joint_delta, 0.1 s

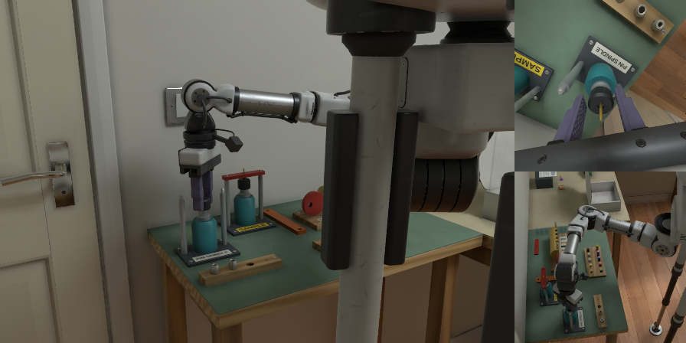R joints 14 95 -80 108 -83 98 -148, 599 306 117, 0 0 -100, -89 45 0, 40. Torso joints 613. Base. Camera -325 350 420, 95 -17 -25, -18 -98 -1

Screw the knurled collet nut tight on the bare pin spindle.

R500495504501497504376460 B500500500
